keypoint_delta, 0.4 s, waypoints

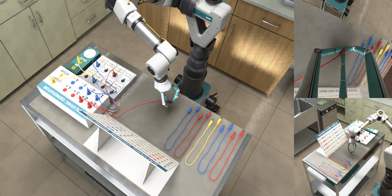R 122 1100 700, 25 97 1, 67 -17 -72, 11, tips 0 -10 199, 12 8 199, -10 6 199. Base. Camera 1157, 1 84 55, 100 -1 0

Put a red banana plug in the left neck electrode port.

R477390522506498449500497479t500515494i480488491m521486491 B500500500
